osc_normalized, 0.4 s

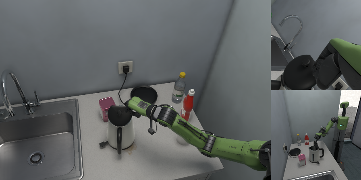R 640 -365 289, 51 -27 -82, 78 -25 57, 0, tips 21 44 80, 17 48 125, 6 43 74, -10 40 66. Camera 460 295 1122, 15 -69 -71, -97 -25 3

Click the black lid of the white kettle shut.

[0.053, -0.200, -0.136, 0.305, 0.092, -0.277, 1.00, 0.000, 0.000, 0.000, 0.000, 0.000, 0.000, 0.000, 0.000, 0.000, 0.000, 0.000, 0.000]
